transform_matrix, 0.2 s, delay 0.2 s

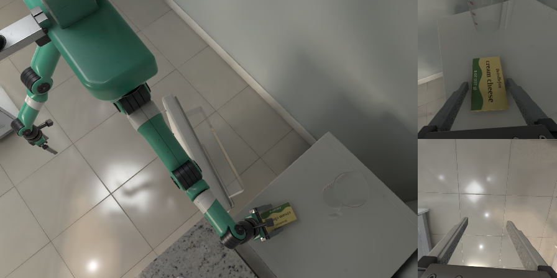R 398 -152 619, 0 0 -100, 0 100 0, 80. L -175 740 885, -70 18 -69, 25 97 0, 80. Base. Camera 71 681 2056, -19 -26 -95, -80 60 0
right matrix: -1.000 0.000 0.000 0.398 0.000 1.000 0.000 -0.152 0.000 0.000 -1.000 0.619; gripper: 0.080
left matrix: -0.671 0.255 -0.696 -0.175 0.177 0.967 0.184 0.740 0.720 0.000 -0.694 0.885; gripper: 0.080
base: 0.000 0.000 0.000

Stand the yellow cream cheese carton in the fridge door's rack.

left matrix: -0.672 0.255 -0.695 -0.177 0.177 0.967 0.184 0.741 0.719 0.001 -0.695 0.869
